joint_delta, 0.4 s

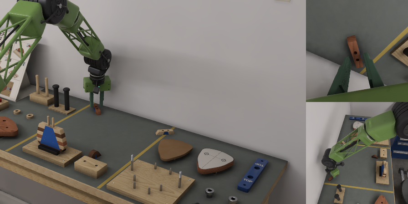R joints -14 56 78 8 40 -47, 1010 257 22, 7 11 -99, -82 57 0, 32. Torso joints 684. Base. Camera -346 -1028 883, 74 53 -41, 60 -80 4

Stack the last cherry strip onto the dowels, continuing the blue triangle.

R500511502502487497500 B500500500
